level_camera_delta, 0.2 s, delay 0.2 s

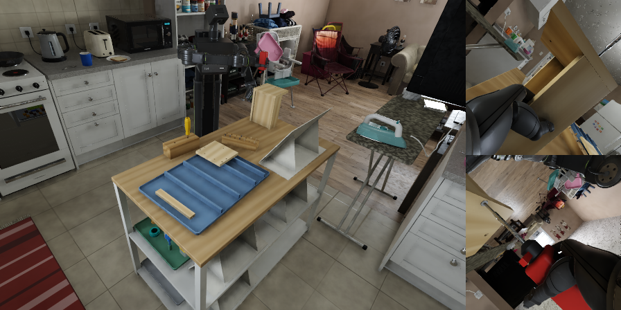R 253 471 1684, 97 2 -24, 23 10 97, 30, tips 12 -1 106, 22 45 100, 4 39 100, -12 40 99, -24 49 90. L 210 737 1667, -38 0 -92, -92 0 38, 10, tips 12 -25 104, 17 -47 105, 4 -47 105, -10 -49 102, -23 -53 91. Base. Camera 1646, 4 57 82, 100 -7 0

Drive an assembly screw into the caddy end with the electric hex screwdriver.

R501508500501504499486t497524502i495487493m501493495r504491494l504493497 L501500500500496500490t507456473i500523487m500513493r501506498l501502500 B500500500
